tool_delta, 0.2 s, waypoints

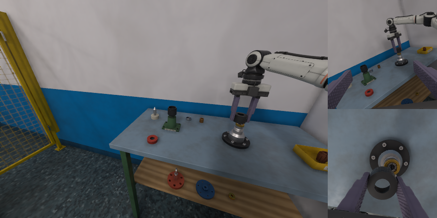R 363 251 461, -1 100 -1, 97 0 -25, 54. L -241 88 94, 76 7 65, 64 14 -76, 128. Camera 397, 0 40 92, 100 0 0

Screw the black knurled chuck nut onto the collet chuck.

R518517504499501500490 L500500500500500500500
